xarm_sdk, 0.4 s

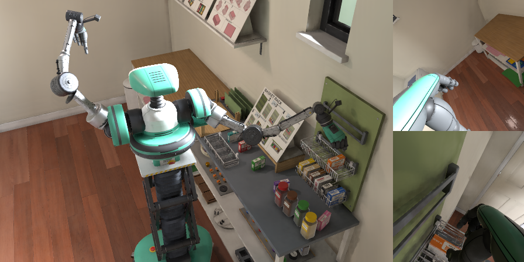R -375 -781 416, 5 -28 -96, -99 -16 0, 27, tips 15 18 125, 15 76 125, 6 43 74, -10 40 66, -22 39 59. L 393 267 793, 0 0 -100, -100 0 0, 96, tips 15 12 123, 21 -106 124, 4 -106 125, -13 -107 122, -28 -104 102. Base. Camera -1457 252 1543, 77 -23 -60, -32 -95 -4
right.set_servo_cartesian([-374.8, -781.4, 416.2, -179.9, -16.4, -81.0])
right.set_gripper_position(240)
right.move_thumb(15.3, 17.7, 124.7)
right.move_index(15.4, 76.3, 125.1)
right.move_middle(6.4, 43.3, 73.9)
right.move_ring(-9.8, 40.4, 66.2)
right.move_little(-21.6, 39.2, 59.2)
left.set_servo_cartesian([392.9, 266.9, 793.1, 179.9, 0.0, -89.9])
left.set_gripper_position(850)
left.move_thumb(15.0, 12.0, 123.1)
left.move_index(21.1, -105.7, 124.2)
left.move_middle(4.0, -106.2, 125.3)
left.move_ring(-12.6, -106.9, 121.5)
left.move_little(-28.2, -104.4, 102.2)
base.move(0.0, 0.0, 0.0)

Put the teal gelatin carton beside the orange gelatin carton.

right.set_servo_cartesian([-373.6, -746.6, 432.0, -180.3, -14.9, -67.0])
right.set_gripper_position(507)
right.move_thumb(15.3, -4.5, 124.1)
right.move_index(15.3, 97.5, 125.2)
right.move_middle(6.2, 43.5, 73.6)
right.move_ring(-9.9, 40.6, 65.4)
right.move_little(-21.2, 38.8, 59.0)
left.set_servo_cartesian([393.0, 267.5, 793.0, 179.9, 0.0, -89.9])
base.move(-0.1, 0.0, 0.0)
